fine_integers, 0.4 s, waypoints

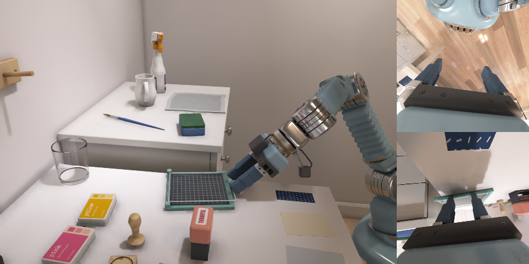R 628 -344 778, 59 -40 -70, 56 83 0, 40. L 309 32 906, 0 0 -100, 0 100 0, 94. Camera 1093 100 1179, -57 -72 -40, -79 61 2
62838,-34365,77755,6976,22611,-2933,3982,30928,3189,90568,6,-31396,-25,9400

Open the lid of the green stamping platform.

62842,-34360,81755,6652,21431,-3221,3496,30960,3149,90521,-2,-31410,-14,9400
